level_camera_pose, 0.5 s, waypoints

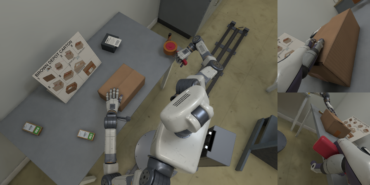R 349 1198 765, -26 94 -23, -80 -34 -49, 0, tips 38 31 123, 19 34 76, 5 32 75, -8 27 72, -19 28 73. L -121 1163 414, -1 93 36, 2 36 -93, 32, tips 56 -104 74, 27 -147 89, 4 -154 101, -18 -146 97, -40 -123 85. Base. Camera 1227, 3 92 40, 100 -3 0
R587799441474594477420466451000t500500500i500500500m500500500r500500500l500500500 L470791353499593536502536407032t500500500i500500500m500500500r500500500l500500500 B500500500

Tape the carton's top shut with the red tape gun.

R580776467517595474402514488000i500500498m500502496r499501495l503500496 L470793353499595531501531405016i500504508m503515514r501502502
